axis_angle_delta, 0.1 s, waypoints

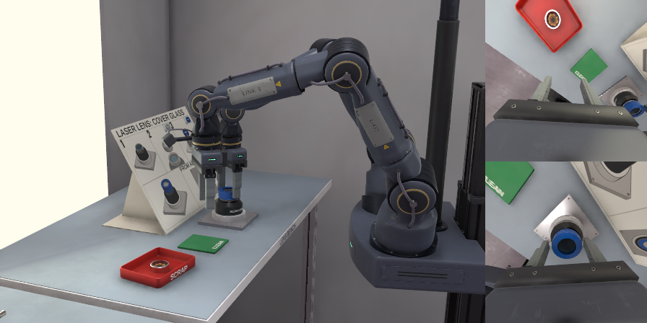R 511 3 88, 0 0 -100, 63 -77 0, 68. L 524 266 145, 0 0 -100, 39 -92 0, 58. Base. Camera 288 1562 569, 11 -96 -25, -99 -12 1

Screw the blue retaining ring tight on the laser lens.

right position: 0.0 -0.1 -0.1; rotation: -0.05 0.06 1.00 2.3
left position: 0.0 0.0 0.0; rotation: -0.97 -0.04 -0.23 0.1
base: 0.0 0.0 0.0
